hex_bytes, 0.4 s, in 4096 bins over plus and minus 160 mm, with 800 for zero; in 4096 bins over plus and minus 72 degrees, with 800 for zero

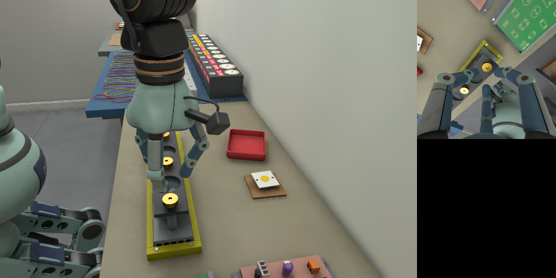R -57 265 333, 0 100 0, -93 0 -37, 33, tips 0 -24 147, 21 12 146, -21 12 147. Base. Camera 414, 1 52 85, 100 -1 0

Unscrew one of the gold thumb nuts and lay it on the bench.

8078009258047FBC21C46800800800800800800800800800800800800
